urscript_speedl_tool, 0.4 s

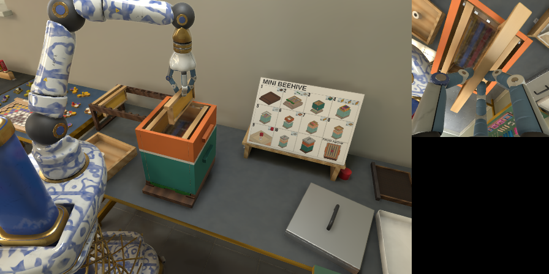R -81 455 841, -5 100 2, 94 5 -34, 18, tips 0 -22 146, 11 9 144, -12 9 144. Base. Camera 884, 0 62 78, 100 0 0

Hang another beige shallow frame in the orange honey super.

speedl(in_tool([-0.023, 0.046, 0.019, 0.00, 0.00, 0.00]), a=5)
rq_move(248)
set_thumb([0.000, 0.000, 0.000])
set_index([0.000, 0.000, 0.000])
set_middle([0.000, 0.000, 0.000])
set_base([0.000, 0.000, 0.000])
